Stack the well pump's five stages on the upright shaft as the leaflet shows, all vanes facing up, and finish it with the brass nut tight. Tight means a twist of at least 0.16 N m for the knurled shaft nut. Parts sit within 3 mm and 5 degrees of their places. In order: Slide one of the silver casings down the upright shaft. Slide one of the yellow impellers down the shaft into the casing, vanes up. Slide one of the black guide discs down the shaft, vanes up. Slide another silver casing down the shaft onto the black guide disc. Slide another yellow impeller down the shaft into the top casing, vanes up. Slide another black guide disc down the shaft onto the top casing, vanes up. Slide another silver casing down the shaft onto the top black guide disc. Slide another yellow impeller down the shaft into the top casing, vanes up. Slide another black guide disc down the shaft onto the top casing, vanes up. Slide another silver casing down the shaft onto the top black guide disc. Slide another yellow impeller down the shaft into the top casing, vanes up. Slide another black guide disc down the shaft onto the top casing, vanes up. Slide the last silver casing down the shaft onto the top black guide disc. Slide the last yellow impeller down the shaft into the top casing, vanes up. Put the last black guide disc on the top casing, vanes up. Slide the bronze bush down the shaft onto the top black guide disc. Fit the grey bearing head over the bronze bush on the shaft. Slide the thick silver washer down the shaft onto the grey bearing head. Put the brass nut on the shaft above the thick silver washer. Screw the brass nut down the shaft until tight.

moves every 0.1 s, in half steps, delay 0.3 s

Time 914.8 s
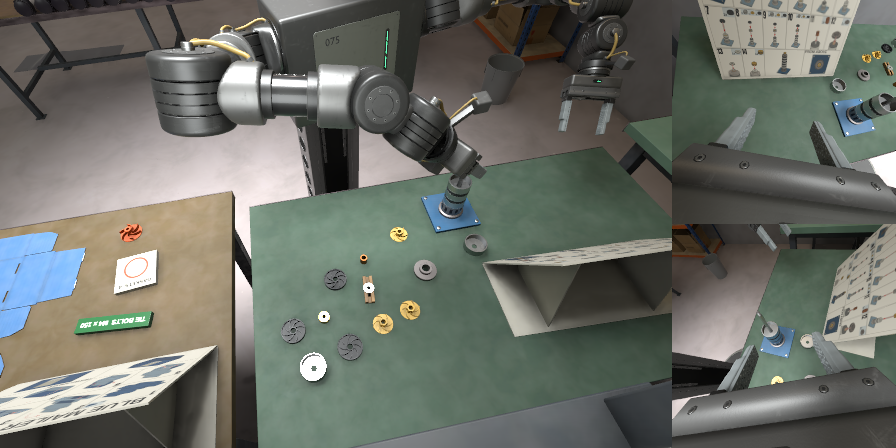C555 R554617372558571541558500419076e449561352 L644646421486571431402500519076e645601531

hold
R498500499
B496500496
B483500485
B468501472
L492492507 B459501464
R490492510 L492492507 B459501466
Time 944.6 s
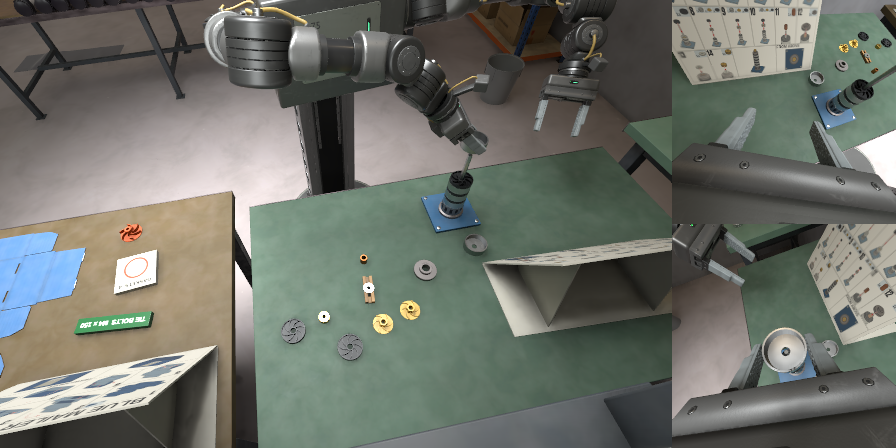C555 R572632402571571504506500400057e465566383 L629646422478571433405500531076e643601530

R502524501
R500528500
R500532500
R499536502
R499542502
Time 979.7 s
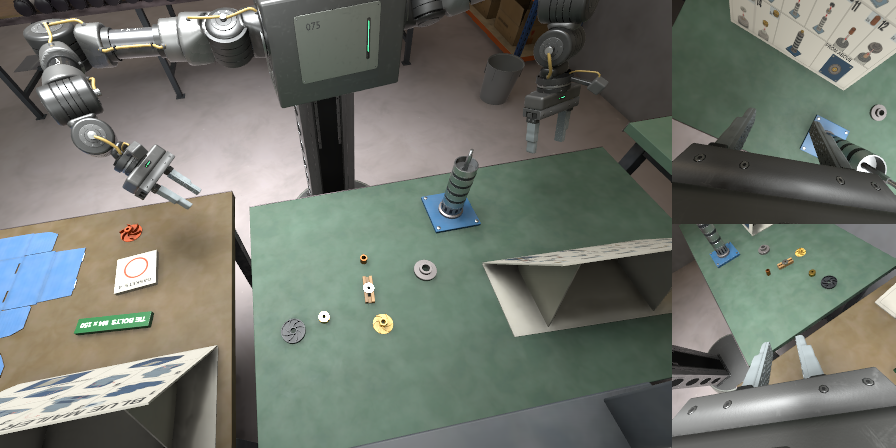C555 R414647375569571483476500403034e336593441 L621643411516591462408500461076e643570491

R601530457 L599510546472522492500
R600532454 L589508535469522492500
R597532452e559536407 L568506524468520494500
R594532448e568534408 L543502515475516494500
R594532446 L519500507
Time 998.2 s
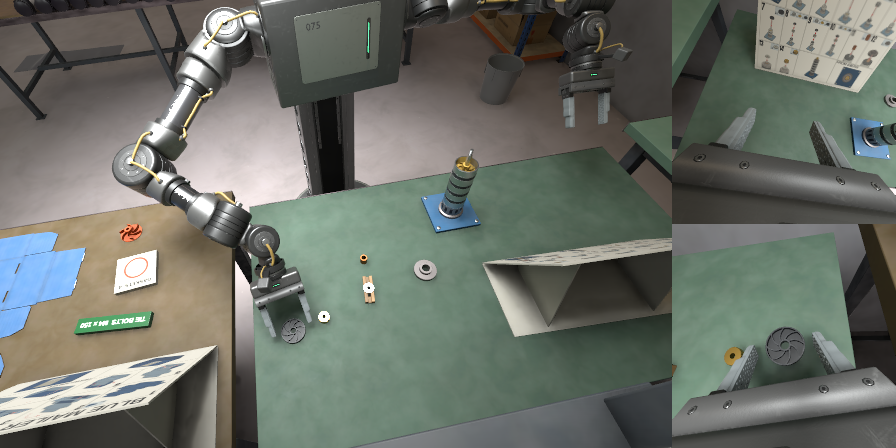C555 R463694317526571434407500463077e386631386 L651646428509570430401500488076e640611536

R500500500
hold
hold
hold
R500500500500500500460
R500500500500500500460
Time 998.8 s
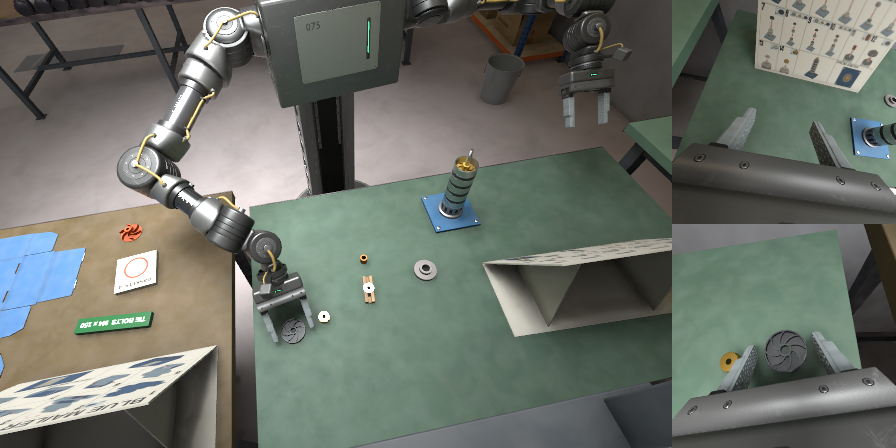C555 R463696315526571434407500463077e387632386 L651646428509570430401500488076e640611536

R500500500500500500460
R500500500500500500460
R500500500500500500490
R500500500500500500490
R500494500500498500490
R503472502500494500500
R511444509500486500500
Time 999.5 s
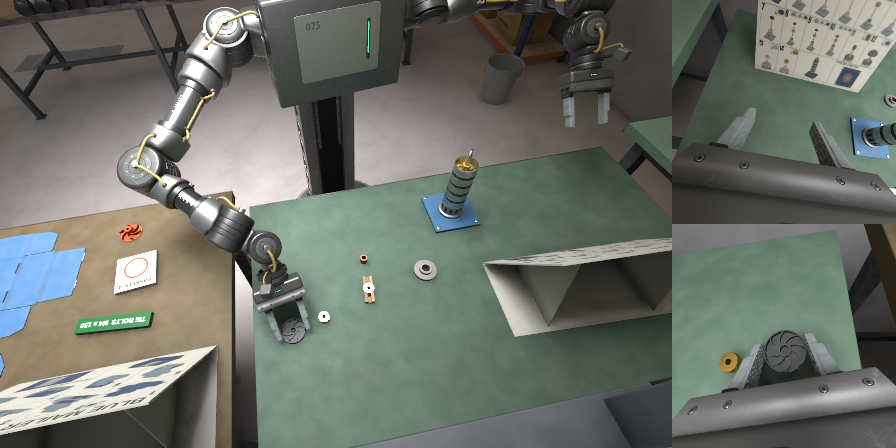C555 R463696315526571434407499463057e387632386 L651646428509570430401500488076e640611536

R530422524501476498500
R553418540501466498500
R572424555500464500500
R581434563500466500500e521464478
R588442570500468500500
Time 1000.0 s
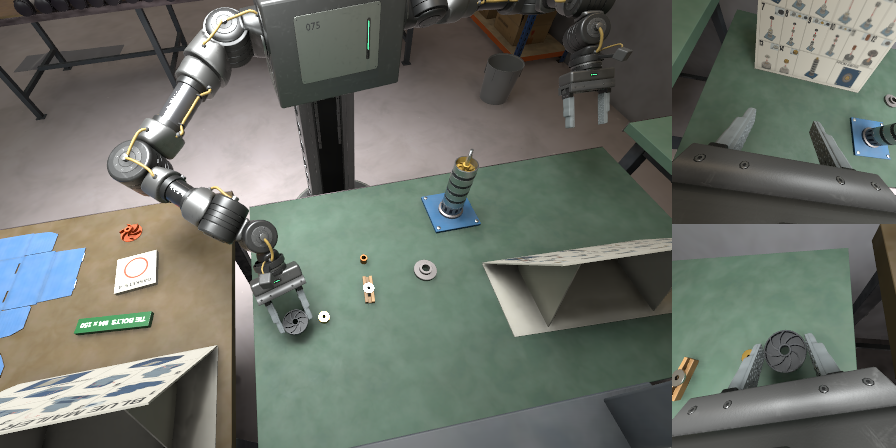C555 R469682320536571439414500449057e384625385 L651646428509570430401500488076e640611536

R590444571502470501500
R592448572502472501500
R591450569500472500500
R590452571500472500500
R590450571500472500500
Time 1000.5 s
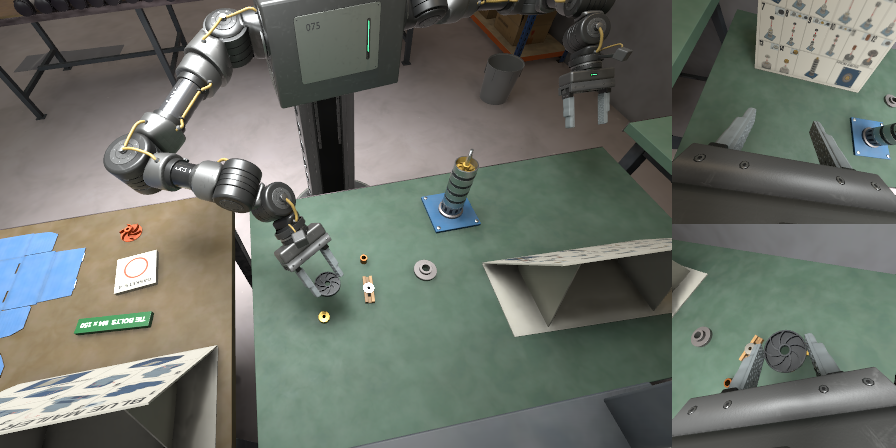C555 R490667336551571451431500428057e392618379 L651646428509570430401500488076e640611536

R590450571500472500500
R592450572500472500500
R592450572503472499500
R589450573502474501500
R587452572500474500500e580458486
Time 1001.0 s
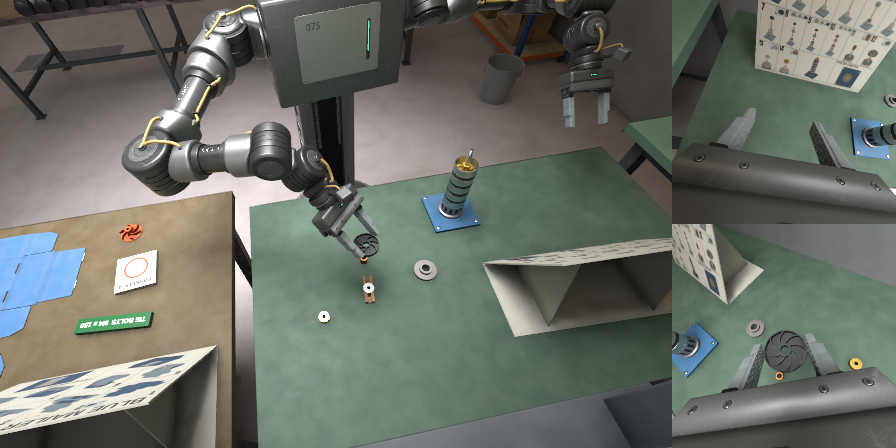C555 R512655354561571464450499414057e409612372 L651646428509570430401500488076e640611536

R589450573500474500500
R588450570500474500500
R590450571500476500500
R588452570500476500500
R587454572501476498500
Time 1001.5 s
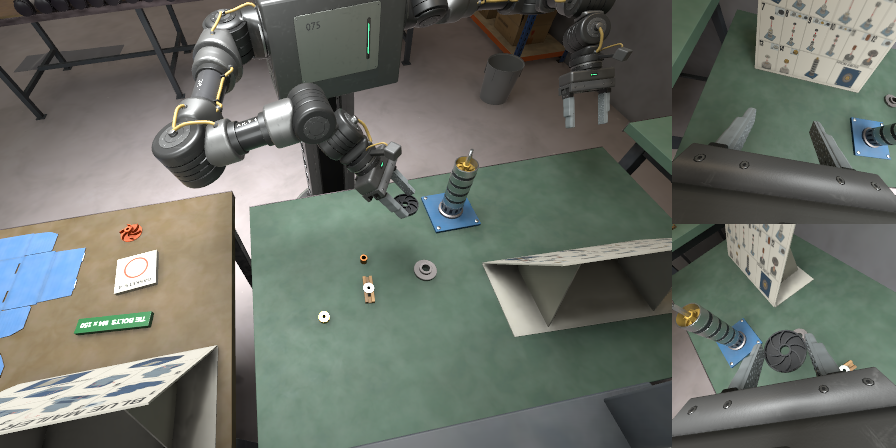C555 R535643372567571479470500404057e430602370 L651646428509570430401500488076e640611536

R587456572501476498500
R591460574501476498500
R592472575500474500500
R587488572498474499500
R567510554498478499500
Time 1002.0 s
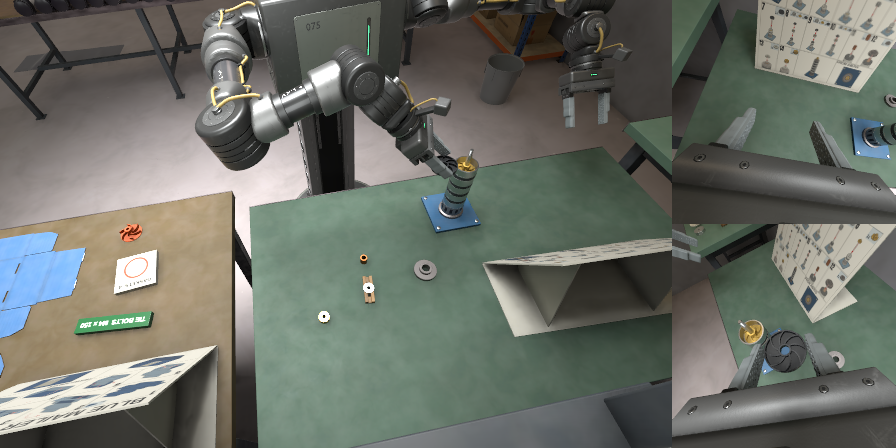C555 R557632390570571494491500400057e453594373 L651646428509570430401500488076e640611536

R541526533501486498500
R516522515
R504510505
hold
hold
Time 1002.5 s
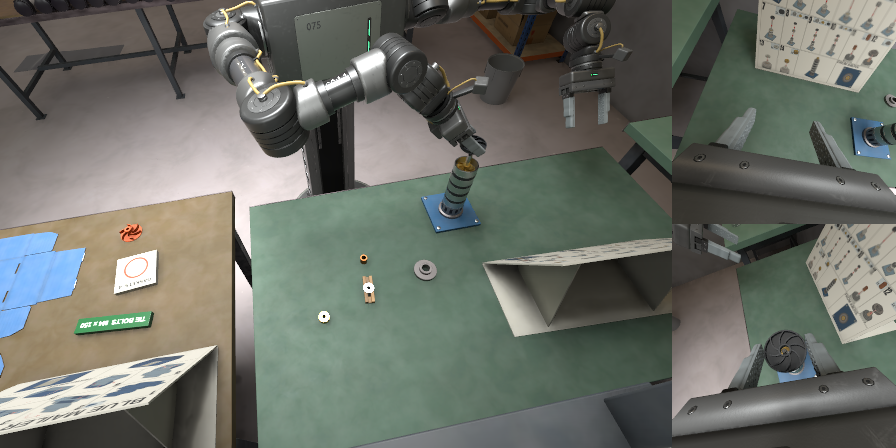C555 R572634402571571505506500400057e466595378 L651646428509570430401500488076e640611536

hold
R500504500
R502508501
R502516504
R501522503
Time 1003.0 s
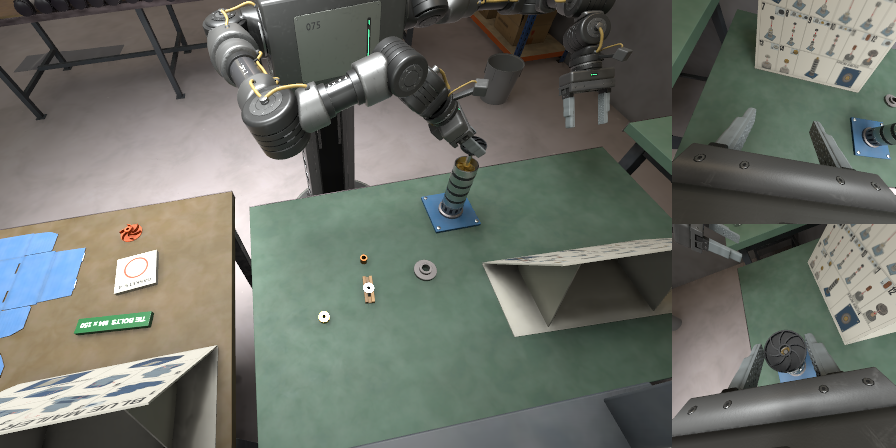C555 R572634402571571505506500400057e467595378 L651646428509570430401500488076e640611536

R500528500
R498532499
R498538499
R500540500
R500536500
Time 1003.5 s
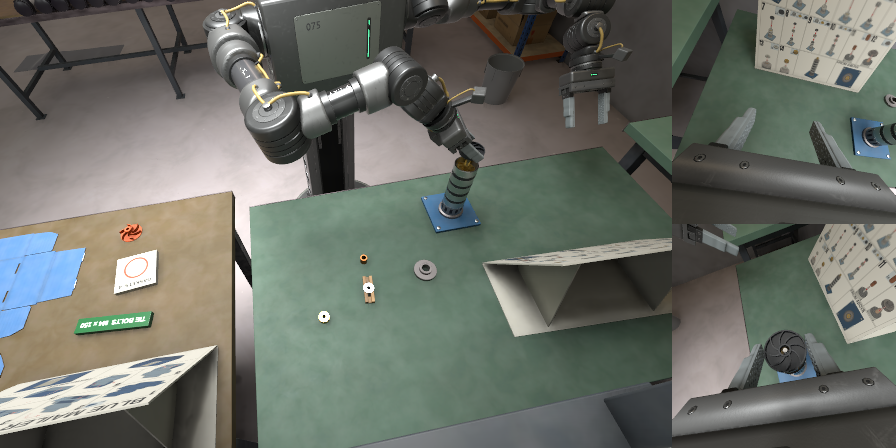C555 R573640402571571505506500400057e467600378 L651646428509570430401500488076e640611536

R500528500
R498516499
hold
hold
hold
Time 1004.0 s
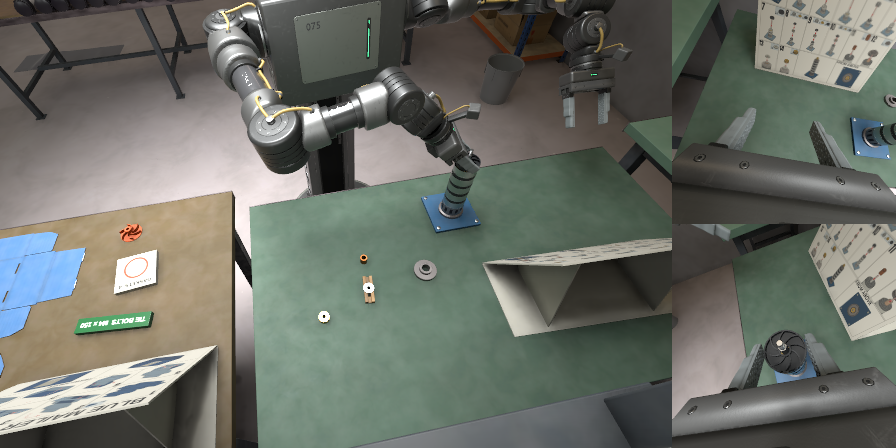C555 R573648402571570505506500400057e466605378 L651646428509570430401500488076e640611536

R499500502499500502519
hold
hold
R500500500
R491488499500502500500
R472468496500506500500
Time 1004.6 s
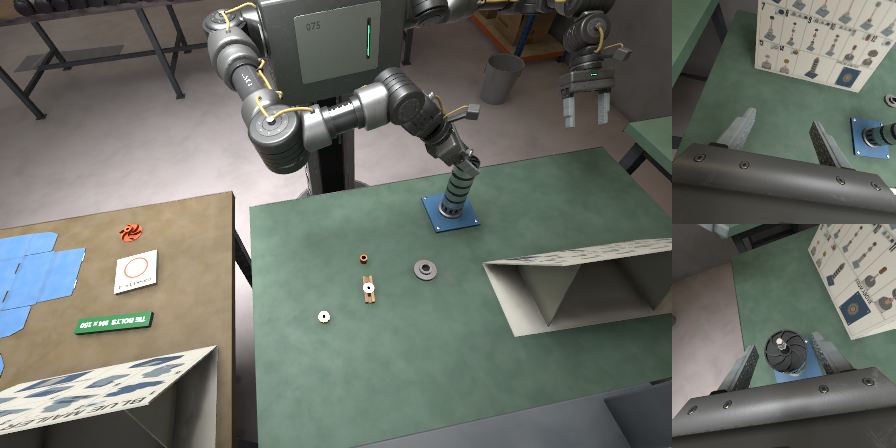C555 R572648402570571504506500400076e466605378 L651646428509570430401500488076e640611536

R450456490501516498500
R429464481501528498500
R414490472500538500500
R406520462500542500500
R405546456500540500500
